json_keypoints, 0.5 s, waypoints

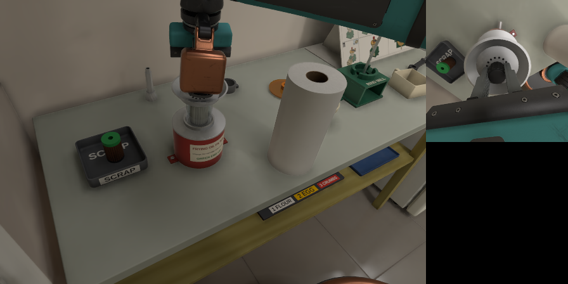R 487 466 198, 0 0 -100, 0 -100 0, 28. Camera -35 499 541, 71 -9 -70, -9 -100 5
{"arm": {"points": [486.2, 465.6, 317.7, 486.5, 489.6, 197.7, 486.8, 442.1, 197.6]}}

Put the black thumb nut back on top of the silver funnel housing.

{"arm": {"points": [486.8, 465.4, 316.3, 496.5, 468.3, 196.4, 477.6, 461.9, 196.3]}}
